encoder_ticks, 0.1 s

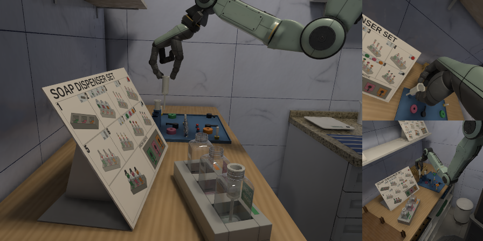R joints 6 16 99 9 -78 -13, 673 -17 247, 1 0 -100, 99 14 1, 24, tips 19 34 149, 31 77 150, 9 78 150, -14 50 73. Torso joints 834. Base. Camera 295 766 341, 36 -89 -28, -92 -39 4
2120,2230,3170,2147,1161,1895,24,19,34,149,31,77,150,9,78,150,-14,50,73,834,0,0,2048

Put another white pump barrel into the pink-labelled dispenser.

2076,2181,3251,2137,1126,1915,9,19,40,148,31,75,149,9,75,149,-14,50,73,834,0,0,2048
